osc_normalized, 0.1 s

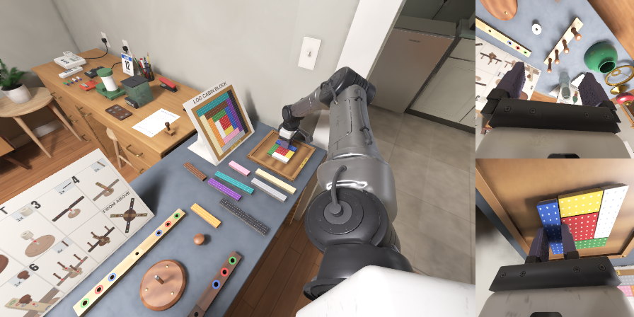R 88 -829 37, 0 0 -100, 43 90 0, 24. L 479 42 335, 0 0 -100, 0 100 0, 94. Base. Head -79 47. Camera 175 -78 710, 13 -67 -73, -98 -19 0

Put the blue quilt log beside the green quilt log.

[0.000, 0.000, -0.004, 0.000, 0.000, 0.000, 0.21, 0.000, 0.000, 0.000, 0.000, 0.000, 0.000, -1.00, 0.000, 0.000, 0.000, 0.000, 0.000]
